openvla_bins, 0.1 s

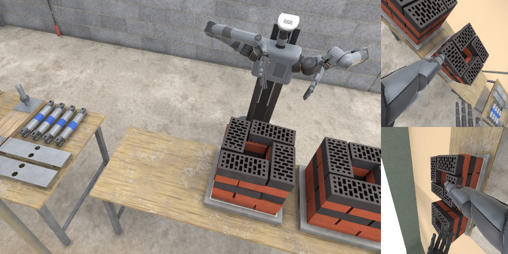R 483 -316 1532, 59 46 -66, -45 87 20, 28, tips 58 103 74, 33 143 97, 6 153 102, -22 144 97. L 615 -258 1495, -96 14 26, -19 -96 -19, 28, tips 58 -103 74, 33 -142 96, 6 -153 101, -22 -144 98. Base. Camera 1455, 5 -69 -72

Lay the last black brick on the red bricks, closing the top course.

done
